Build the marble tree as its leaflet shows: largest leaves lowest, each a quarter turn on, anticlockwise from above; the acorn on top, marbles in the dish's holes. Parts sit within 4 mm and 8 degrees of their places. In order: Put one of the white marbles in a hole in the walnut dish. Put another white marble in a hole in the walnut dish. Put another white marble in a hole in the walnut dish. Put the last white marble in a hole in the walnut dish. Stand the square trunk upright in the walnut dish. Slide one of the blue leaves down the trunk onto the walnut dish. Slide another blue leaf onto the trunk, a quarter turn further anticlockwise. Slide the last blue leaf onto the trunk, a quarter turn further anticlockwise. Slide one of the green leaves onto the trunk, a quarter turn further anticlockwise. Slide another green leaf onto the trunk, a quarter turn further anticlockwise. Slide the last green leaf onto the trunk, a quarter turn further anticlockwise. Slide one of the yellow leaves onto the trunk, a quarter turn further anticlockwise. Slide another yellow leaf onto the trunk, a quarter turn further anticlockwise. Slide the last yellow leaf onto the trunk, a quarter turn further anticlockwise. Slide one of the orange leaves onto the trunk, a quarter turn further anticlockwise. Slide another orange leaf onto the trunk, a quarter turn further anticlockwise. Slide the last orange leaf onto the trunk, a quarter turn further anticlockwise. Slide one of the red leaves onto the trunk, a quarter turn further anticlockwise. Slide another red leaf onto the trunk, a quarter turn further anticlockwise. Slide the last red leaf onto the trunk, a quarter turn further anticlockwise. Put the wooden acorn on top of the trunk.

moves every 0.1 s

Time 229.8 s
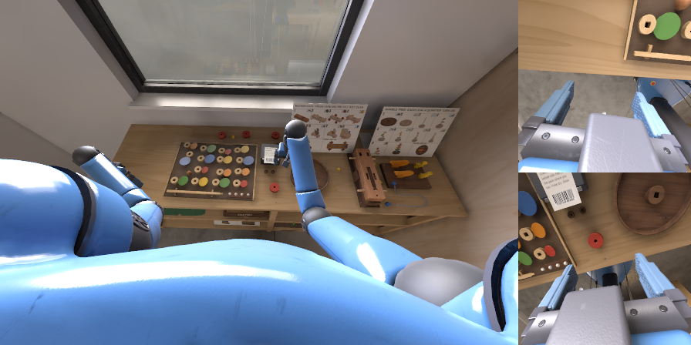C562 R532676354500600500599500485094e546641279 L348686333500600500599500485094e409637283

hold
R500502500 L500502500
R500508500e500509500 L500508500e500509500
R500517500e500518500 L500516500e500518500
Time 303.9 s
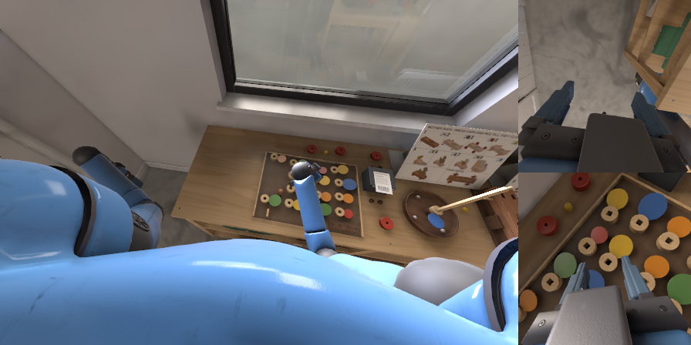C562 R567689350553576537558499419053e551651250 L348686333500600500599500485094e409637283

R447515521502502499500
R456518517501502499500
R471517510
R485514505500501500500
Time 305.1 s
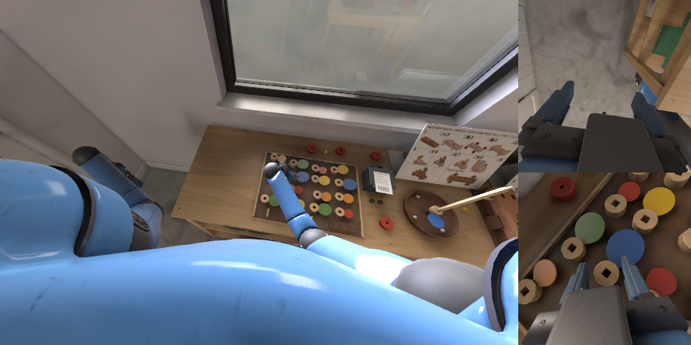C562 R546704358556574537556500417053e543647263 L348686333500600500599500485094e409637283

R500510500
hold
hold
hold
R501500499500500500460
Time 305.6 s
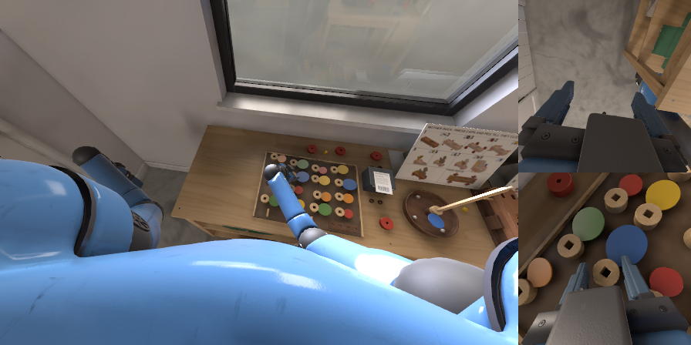C562 R546706358556574537556500417053e543647263 L348686333500600500599500485094e409637283

R501500499500500500460
R500499500500500500460
hold
hold
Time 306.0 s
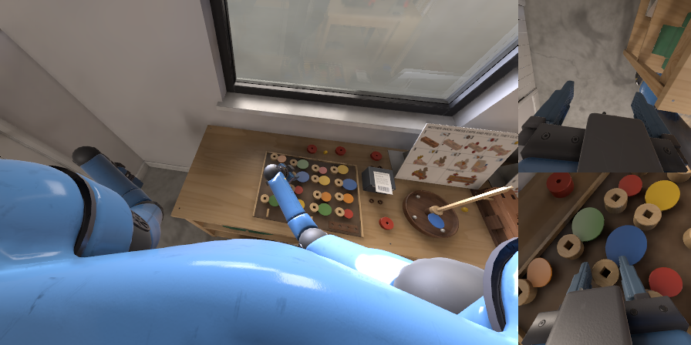C562 R546706358556574537556500417043e543647263 L348686333500600500599500485094e409637283

R500500500500500500460
R500499500501500500490
R500493500501500500490
R501485499500500500490
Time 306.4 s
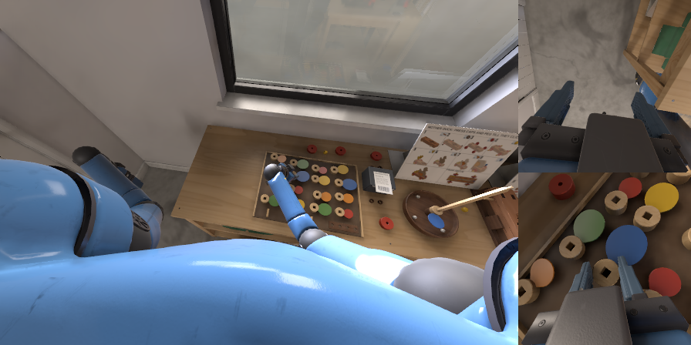C562 R546704358556574538556500417042e543647263 L348686333500600500599500485094e409637283

R504478499
R510473498500501500500
R522465495500502500500
R534460491500503500500
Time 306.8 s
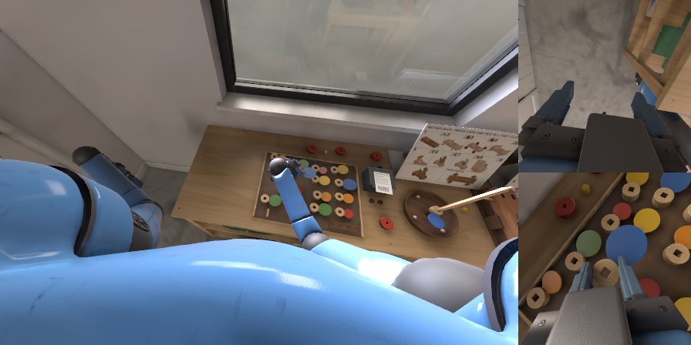C562 R553690356556575537555501416042e546648260 L348686333500600500599500485094e409637283

R544459488500504499500
R550460486500505499500
R552462485500505499500
R554464484500504499500
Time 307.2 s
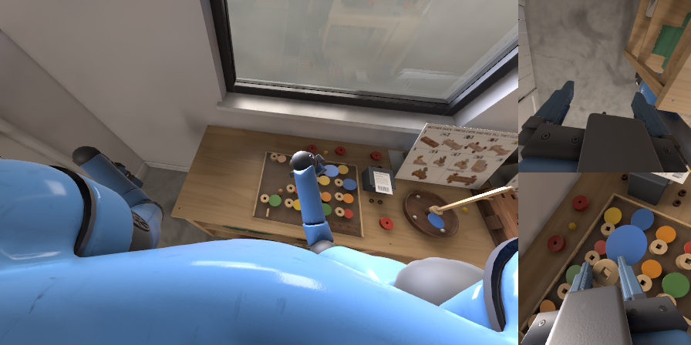C562 R575673350558574533549501413042e551650254 L348686333500600500599500485094e409637283

R555464484500504499500
R555465484500505500500
R555466483500505499500
R555468483499504499500
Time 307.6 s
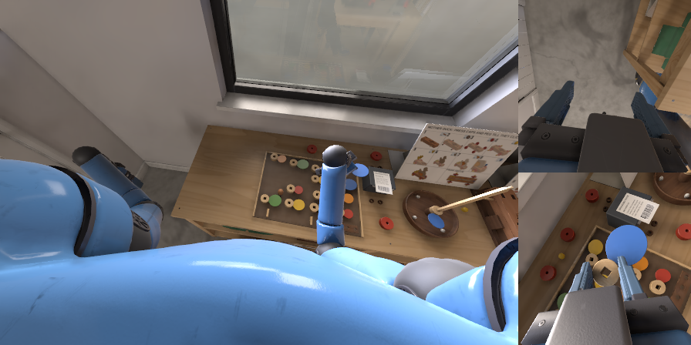C562 R599658343560574530544501410042e555650253 L348686333500600500599500485094e409637283

R557468483499504499500
R556468482500505500500
R556469482500504500500
R557470482500504499500
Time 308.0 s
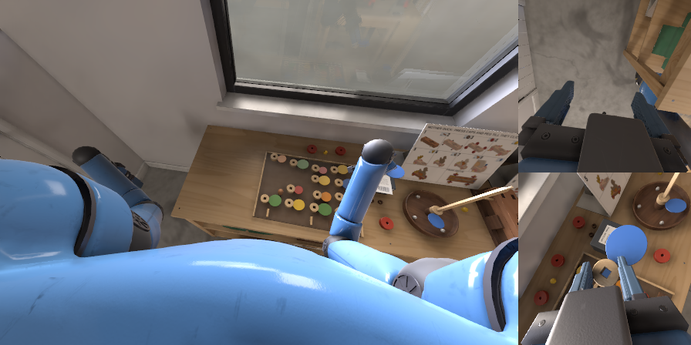C562 R623645335561575526539500408042e562649259 L348686333500600500599500485094e409637283

R557470481500504499500
R557471481500504499500
R557472480500504500500
R557474480500503500500
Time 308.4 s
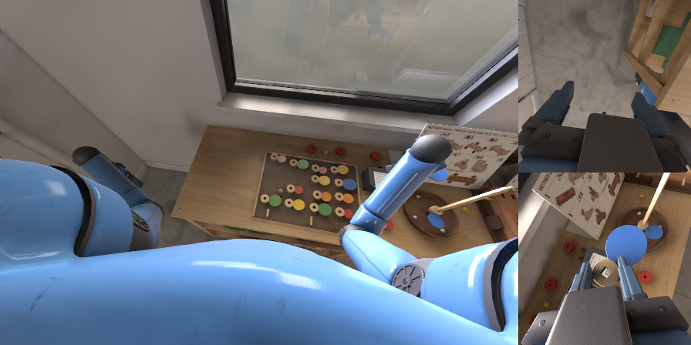C562 R648632326563575523534501406042e575644266 L348686333500600500599500485094e409637283

R558476480500503499500
R559477480500504499500
R559480479500503500500
R560482478500503500500
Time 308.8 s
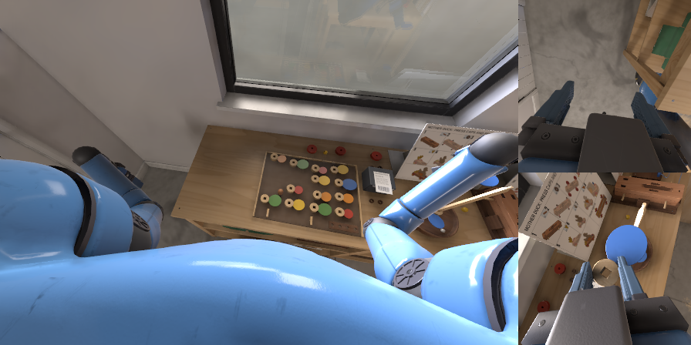C562 R675623317564575520529500404042e592637269 L348686333500600500599500485094e409637283

R561486478500503499500
R560490479500503499500
R555495480
R547498482500502500500
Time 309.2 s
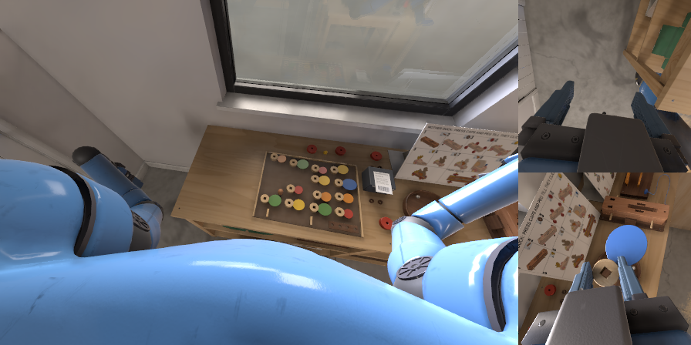C562 R700619307564575517526500403042e607628267 L348686333500600500599500485094e409637283

R533500487
R520501493
R508502498
hold
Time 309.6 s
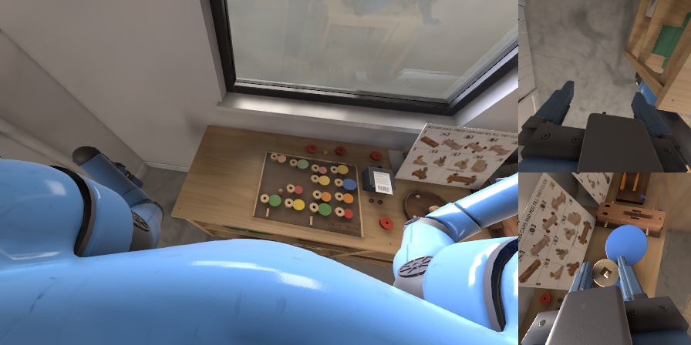C562 R708620304565575517525500403042e612624266 L348686333500600500599500485094e409637283

R499500501
hold
R500501500
R500506500
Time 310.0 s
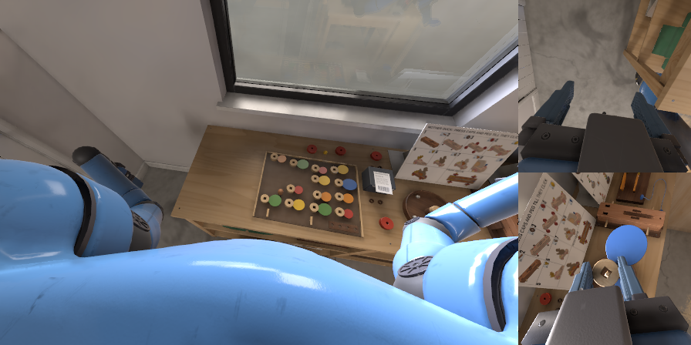C562 R708620304565574517525500403042e612624266 L348686333500600500599500485094e409637283

R500512501
R500516501
R500518500
R500520500
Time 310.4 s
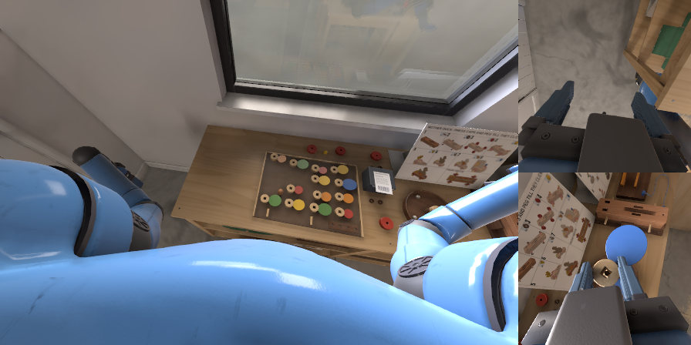C562 R708628305565574516525500403042e610626265 L348686333500600500599500485094e409637283

R500524500
R500533500501501500500
R500542500
R499549499
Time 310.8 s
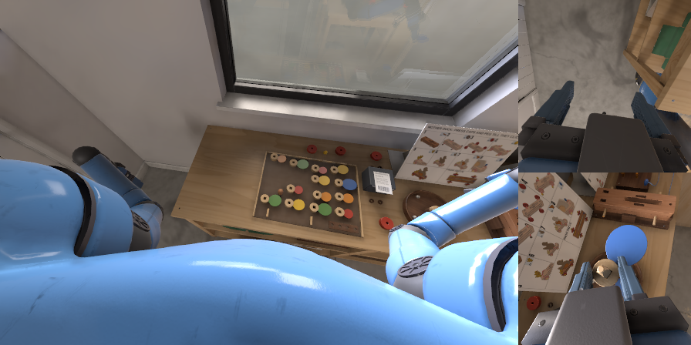C562 R708644305565574516524501403042e605631262 L348686333500600500599500485094e409637283

R499552499
R500553500
R500553500
R499553500
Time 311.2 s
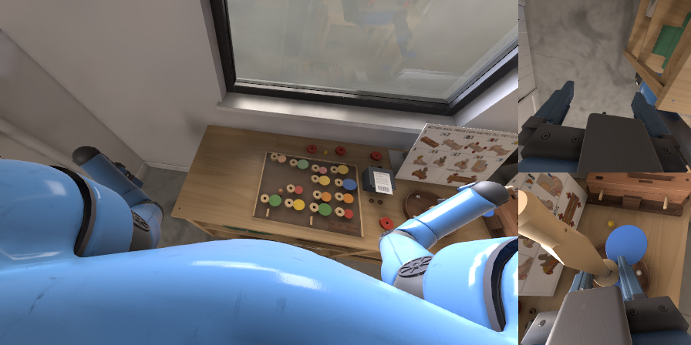C562 R708668305565574516524501403042e600636259 L348686333500600500599500485094e409637283

R499552500
R500548500
R500542500
R500530500
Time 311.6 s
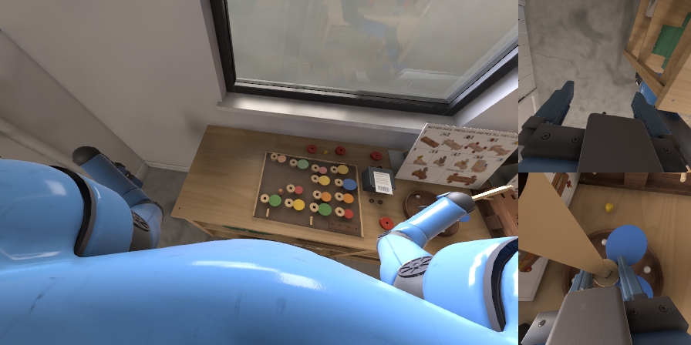C562 R708688305565574516524501403042e599637259 L348686333500600500599500485094e409637283

R500517500
R500506500
R500501500
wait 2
R500500500500500500511
hold
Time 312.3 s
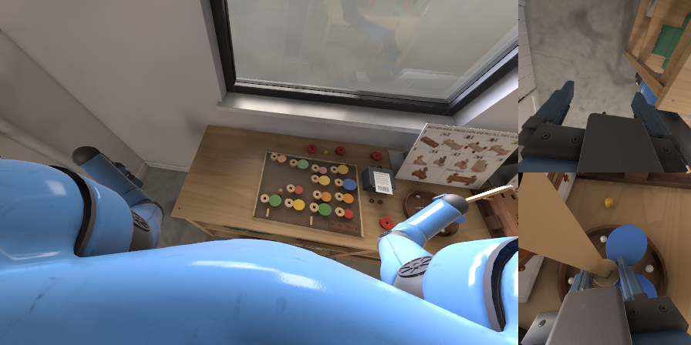C562 R708691305565574516524501403042e599636259 L348686333500600500599500485094e409637283

hold
hold
hold
hold
